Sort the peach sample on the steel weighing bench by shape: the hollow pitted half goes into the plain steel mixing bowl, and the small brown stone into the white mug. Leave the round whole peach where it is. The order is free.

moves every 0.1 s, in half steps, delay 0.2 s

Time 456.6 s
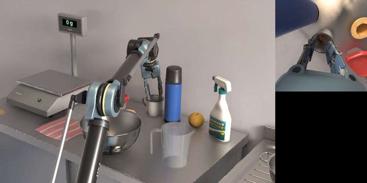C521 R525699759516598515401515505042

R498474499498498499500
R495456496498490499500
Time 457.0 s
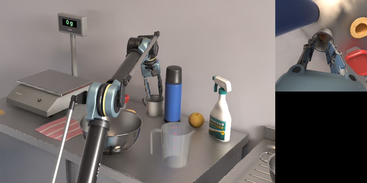C521 R525696759516598515401516504042

R455454474491466503500
R438474463491462503500
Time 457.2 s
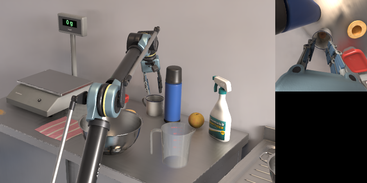C521 R524691758514598514401515496042

R433500459491462503540
R429518458491462503540
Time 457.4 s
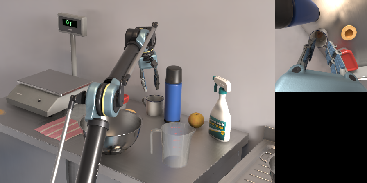C521 R519686755512599513402514483042

R430526461491464503540
R434532462491464503526
